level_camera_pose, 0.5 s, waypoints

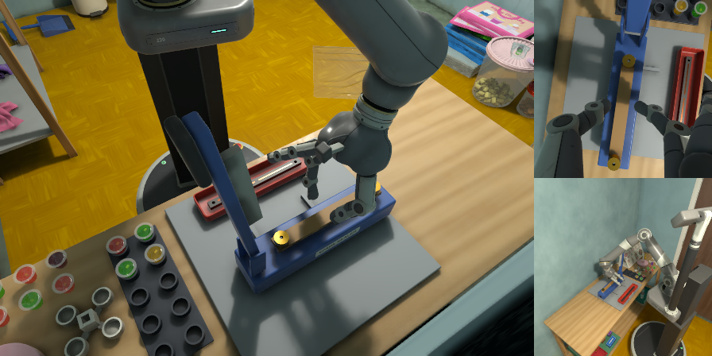R 106 534 353, -27 94 -21, -60 1 80, 39, tips 0 -33 176, 30 125 157, 0 30 178, -30 124 157. Base. Camera 686, 0 80 60, 100 0 0
R527633338473594479440501580039t500500500i500500500m500500500r500500500 B500500500

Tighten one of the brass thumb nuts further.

R511635329470590468422497563040t500499500
